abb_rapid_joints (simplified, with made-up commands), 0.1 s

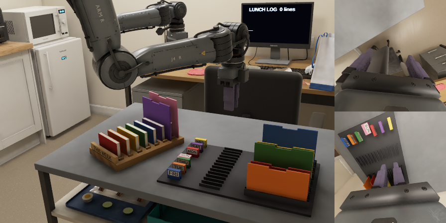R joints 7 -5 3 94 -28 -102 83, 462 -199 1027, 0 0 -100, 85 53 0, 20. L joints 23 4 11 75 0 -99 -11, 555 350 1048, 0 0 -100, 0 100 0, 94. Torso joints 690. Base. Camera -129 -1056 1410, 38 85 -36, 91 -42 -4
T_ROB_R: MoveAbsJ [6.6,-5.2,3.0,93.8,-27.8,-101.8,83.0], v10, fine, tool0;
T_ROB_R: g_MoveTo 20.1;
T_ROB_L: MoveAbsJ [23.0,4.5,10.5,75.2,-0.2,-98.5,-11.2], v10, fine, tool0;
T_ROB_L: g_MoveTo 94.0;
Set_torso [689.6];
Set_base [0.0,0.0,0.0];

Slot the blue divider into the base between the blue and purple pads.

T_ROB_R: MoveAbsJ [12.5,-3.2,8.1,86.7,-28.9,-100.1,76.4], v300, fine, tool0;
T_ROB_L: MoveAbsJ [23.0,4.5,10.5,75.1,-0.2,-98.5,-11.2], v10, fine, tool0;
